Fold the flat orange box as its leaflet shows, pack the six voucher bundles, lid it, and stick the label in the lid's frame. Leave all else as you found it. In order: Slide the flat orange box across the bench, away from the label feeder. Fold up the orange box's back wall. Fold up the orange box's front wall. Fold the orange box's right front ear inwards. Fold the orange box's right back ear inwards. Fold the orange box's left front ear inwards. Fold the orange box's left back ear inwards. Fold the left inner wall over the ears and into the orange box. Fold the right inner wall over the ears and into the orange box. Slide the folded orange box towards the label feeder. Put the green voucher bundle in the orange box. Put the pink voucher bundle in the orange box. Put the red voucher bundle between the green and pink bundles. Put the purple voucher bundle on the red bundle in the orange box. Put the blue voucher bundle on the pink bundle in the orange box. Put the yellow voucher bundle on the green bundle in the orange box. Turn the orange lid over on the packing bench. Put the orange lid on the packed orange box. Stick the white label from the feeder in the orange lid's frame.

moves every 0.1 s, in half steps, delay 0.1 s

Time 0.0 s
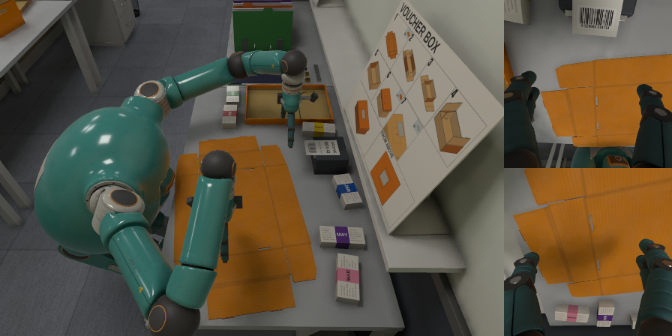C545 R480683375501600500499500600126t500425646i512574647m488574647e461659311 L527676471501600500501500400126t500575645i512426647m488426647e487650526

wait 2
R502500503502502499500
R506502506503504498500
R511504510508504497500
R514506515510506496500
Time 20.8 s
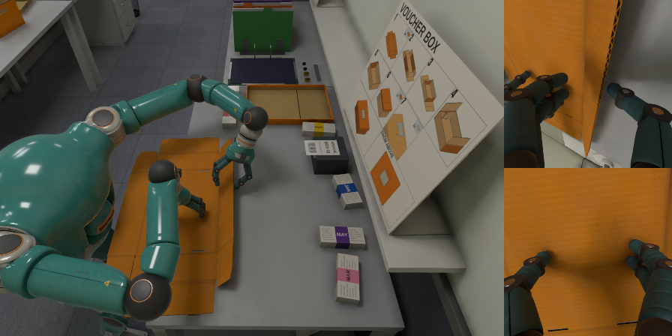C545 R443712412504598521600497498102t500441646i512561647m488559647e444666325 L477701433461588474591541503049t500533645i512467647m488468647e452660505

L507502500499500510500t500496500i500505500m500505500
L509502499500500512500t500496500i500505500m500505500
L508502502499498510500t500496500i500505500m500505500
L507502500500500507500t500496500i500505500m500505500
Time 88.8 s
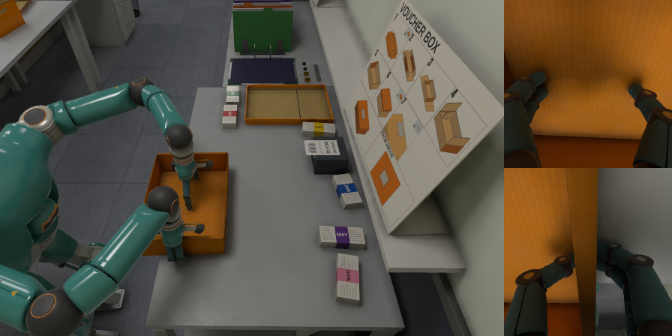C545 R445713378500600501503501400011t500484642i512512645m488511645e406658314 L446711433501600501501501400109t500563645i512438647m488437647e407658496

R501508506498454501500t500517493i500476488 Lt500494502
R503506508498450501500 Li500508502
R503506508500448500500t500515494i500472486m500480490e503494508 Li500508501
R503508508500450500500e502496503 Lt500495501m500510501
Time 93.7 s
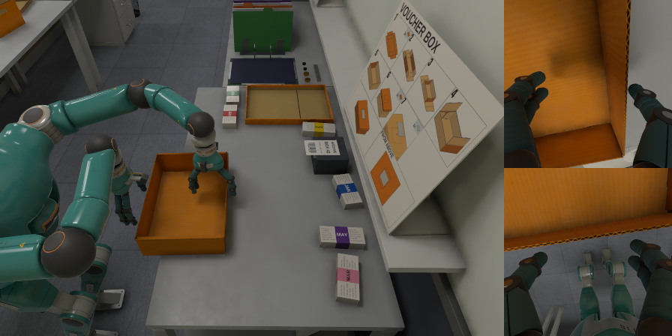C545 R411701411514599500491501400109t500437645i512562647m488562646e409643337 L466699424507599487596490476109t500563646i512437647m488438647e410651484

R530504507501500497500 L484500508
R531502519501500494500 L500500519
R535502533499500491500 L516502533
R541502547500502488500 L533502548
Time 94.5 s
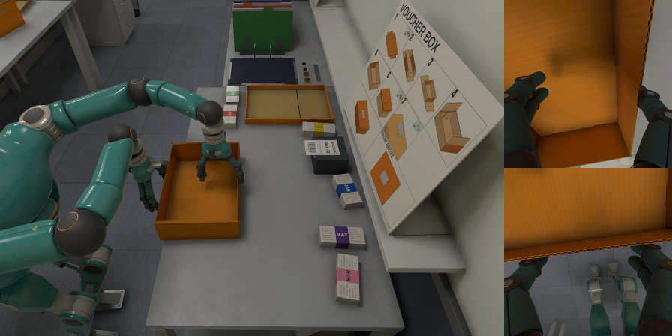C545 R426702425524597500492502400109t500437645i512562647m488562646e410644349 L473699438507599486597490476112t500567645i512437647m488438647e409652489

R519500519 L513502520t500492502
R511500507
Ri500501500 Lt500492502
Lt500491502
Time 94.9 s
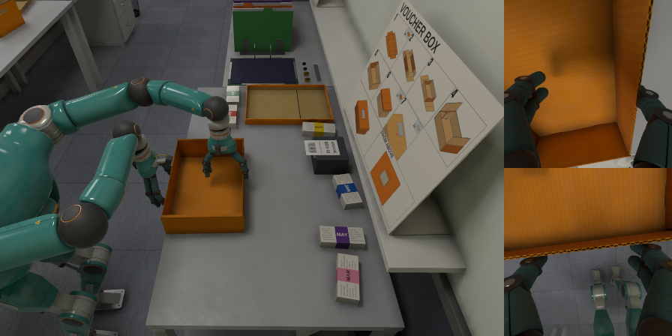C545 R428702429527596501493503400109t500437646i512562646m488562646e410644353 L476699441507599486597490476111t500566645i512437647m488438647e409653489

L497500499500502500500
Lt500491501
Lt500491501
R502500499t500499499 L500502500t500491501
R497500499499504498500i500501501 L504502500t500491502
R493500500 L513500499501502497500
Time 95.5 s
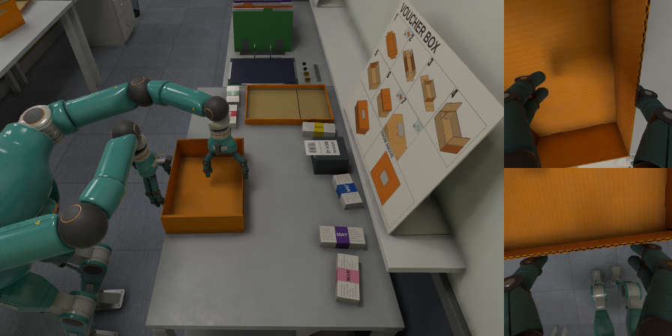C545 R428702429527596501493503400109t500437646i512562646m488562646e410644353 L476699441507599486596490476109t500564645i512437647m488438647e409653489

R486500500 L525498498500502493500
R484500501i500499500 L529484498500502488500
Rt500501500 L528460499500500486500t500505499
L514440503502502485500t500507499
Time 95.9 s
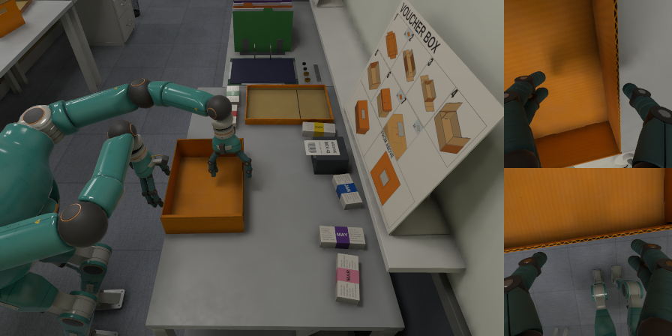C545 R426702429528596500491503400110t500436645i512563647m488562646e410644354 L481696441513598486595484475102t500556647i512437647m488438647e410652486

L493432511503506486500
R503500501501500497500 L466444521504514491500t500503499
R507500503500500496500 L442466532507522496500
R508500502500500496500e498492504 L426484540510526496500
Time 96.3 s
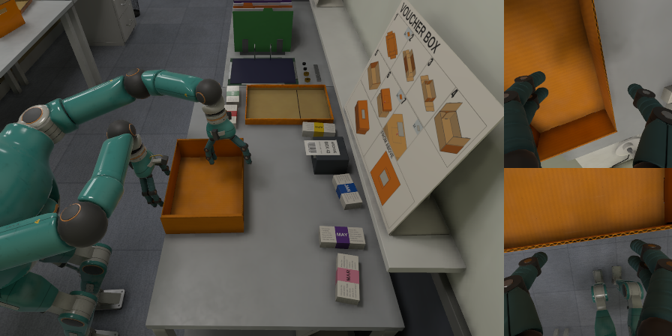C545 R426702429529596501491503400109t500437645i512562647m488562646e410644354 L478684444520597487592477467108t500563646i512437647m488438647e407646491

R510500501500500496500 L416494546511530498500
R510500501500500496500 L411498546511530498500
R511502503500500496500 L411498546509532499500
R511502503500500496500 L413498545509532499500e440488566
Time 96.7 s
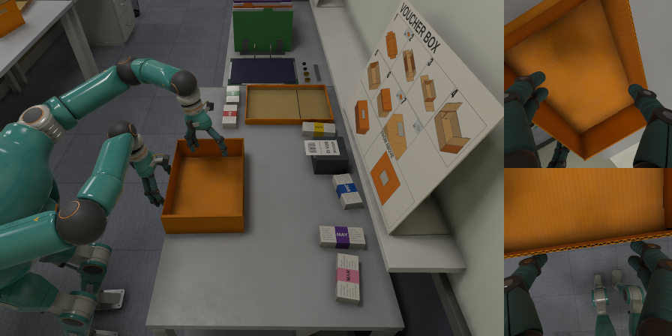C545 R428702429532595500491503400109t500437645i512562647m488562646e409643354 L460682454521597491582477447108t500563645i512437647m488438647e397645508

R511502503500500496500 L414498547510530501500
R511500503500500496500 L411498546512530500500
R511500503501500494500 L413498545511530498500
R511500503 L413498545511532498500
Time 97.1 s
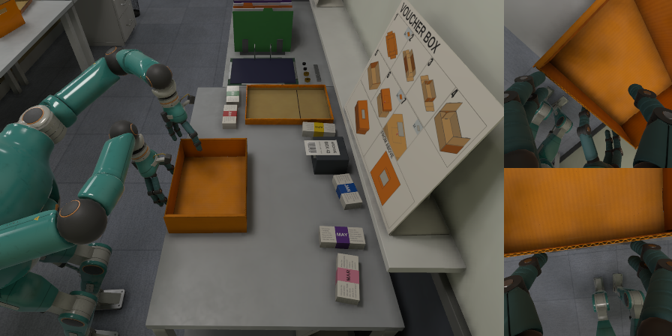C545 R430702430535594500491503400109t500437645i512563647m488562646e409643355 L443682463521598493569481430108t500563645i512437647m488438647e384643522

R510502501500500496500 L413498545509532499500
R512502500500500496500 L413498545510530501500
R511500503500500496500 L412498548512530500500
R511500503500502496500 L414496547511530498500
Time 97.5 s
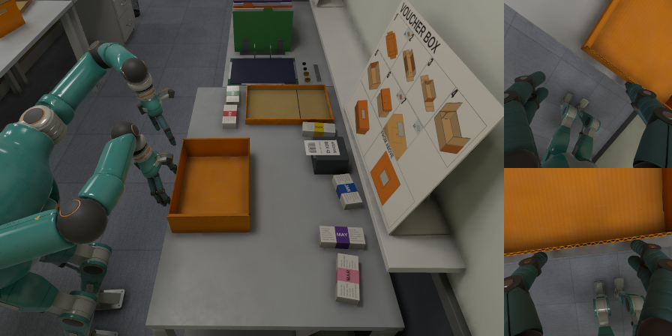C545 R433702430538593500492504400109t500437645i512563647m488562646e409643355 L422682474522598497548486413108t500563645i512437647m488438647e367642532

R511500503500500496500 L413496545511530498500
R510500501500500496500 L418496542511528498500
R508500502500500496500 L427498539509526499500
R503496501501500497500 L445498530507520500500
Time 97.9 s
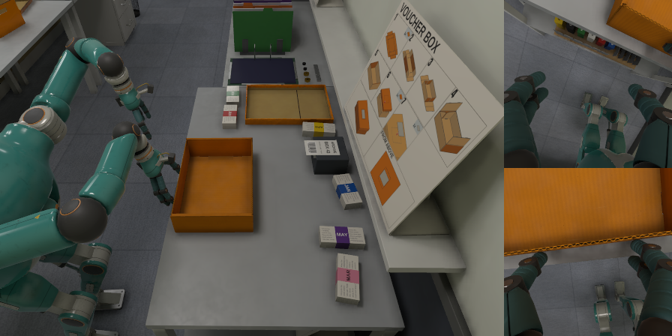C545 R435702431541591500491504400109t500437645i512563647m488562646e409643356 L404681484524597500528493404108t500563645i512437647m488438647e345642539

R491490501 L467500519503512501500e457508503
R484470501501500502500 L484500508501506502500
R478444499500500507500
R485430488499500510500
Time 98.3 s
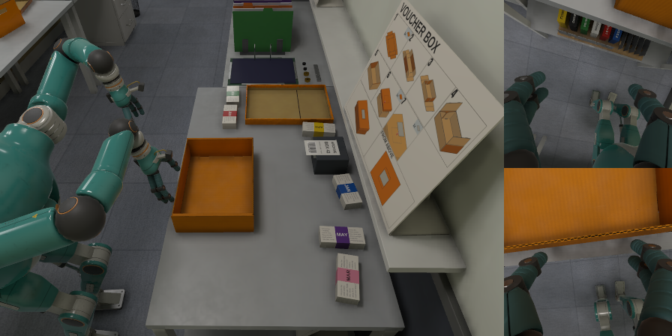C545 R433697431541591501492504400109t500437645i512563647m488562646e409641356 L397681487524597500520495402108t500563645i512437647m488438647e334643540

R501430468499500510500
R519446441500502507500
R536472414499502503500 L500502500
R547492395499502498500e497498409
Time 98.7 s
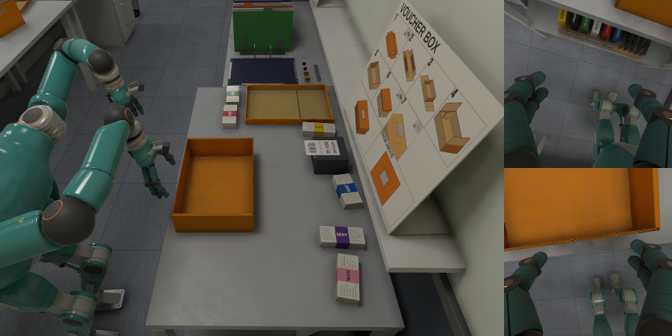C545 R434684422535594500491504401109t500437645i512563647m488562646e407635349 L397681487523597500520495402108t500563645i512437647m488438647e334643540

R552500387499504498500e491500404 L500502500
R551500385499504498500
R552502384498502497500 L500502500
R554502386498502497500 L500502500
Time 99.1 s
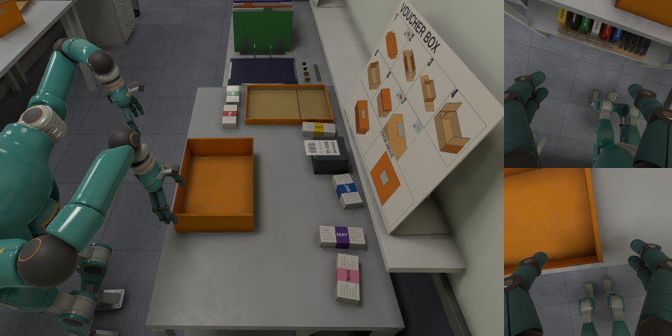C545 R445684398536593499489503401109t500437645i512563647m488562646e406636329 L397682487523597500520495402108t500563645i512437647m488438647e333643540

R554502386498504497500 L500502500
R552500387498504497500 L500502500
R552500384 L500502500
R554500386498502497500e469510439 L500502500
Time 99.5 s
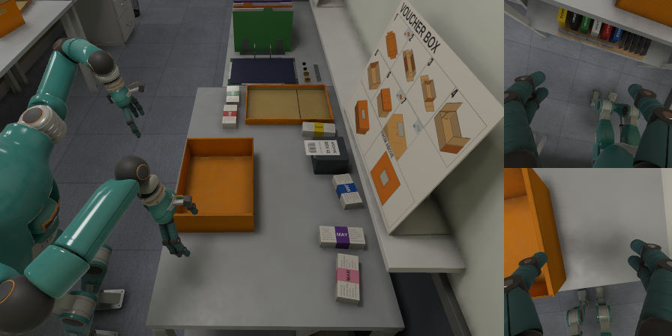C545 R457684373538592497487502401109t500437645i512563647m488562646e401639311 L397682487523597500520495402108t500563645i512437647m488438647e333643540

R554502386498504497500e470508448 L500502500
R552502387498504497500e471508454 L500502500
R551502385498504497500e472508459 L500502500
R550500388498502497500 L500502500
